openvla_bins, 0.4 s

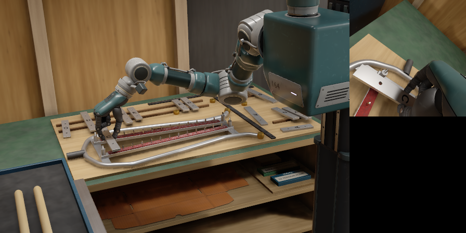R -205 59 1598, 0 94 35, -94 12 -31, 10, tips 15 29 124, 15 64 125, 7 45 63, -11 43 56, -22 42 51. Base. Camera 692, -5 -93 -37

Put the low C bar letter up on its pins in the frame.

129 134 130 128 128 128 0 128 128 128 128 128 128 128 128 128 128 128 128 128 128 128 128 128 128
